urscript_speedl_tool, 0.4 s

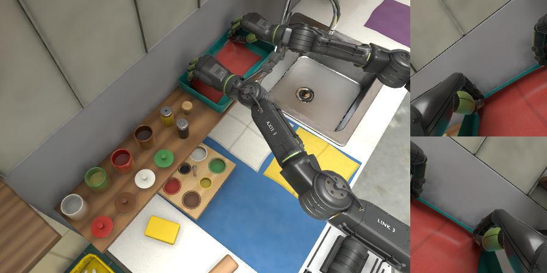R 93 743 771, -57 76 30, -61 -64 46, 0, tips 16 45 122, 21 56 126, 4 54 124, -13 50 122, -28 52 109. L -18 736 626, -45 76 46, 61 64 -47, 0, tips 14 -40 124, 19 -52 126, 3 -51 125, -13 -47 121, -28 -49 109. Base. Camera 1038, 0 88 48, 100 0 0

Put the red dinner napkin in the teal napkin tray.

speedl(in_tool([0.003, -0.013, 0.042, 0.00, 0.00, 0.00]), a=5) # right
rq_move(255) # right
set_thumb([0.000, 0.000, 0.000]) # right
set_index([-0.001, -0.003, -0.002]) # right
set_middle([-0.001, -0.006, 0.000]) # right
set_ring([0.000, -0.003, 0.000]) # right
set_little([0.000, -0.002, 0.000]) # right
speedl(in_tool([0.001, 0.013, 0.042, 0.00, 0.00, 0.00]), a=5) # left
rq_move(255) # left
set_thumb([0.000, 0.000, 0.000]) # left
set_index([0.000, 0.000, 0.000]) # left
set_middle([0.000, 0.000, 0.000]) # left
set_ring([0.000, 0.000, 0.000]) # left
set_little([0.000, 0.000, 0.000]) # left
set_base([0.000, 0.000, 0.000])
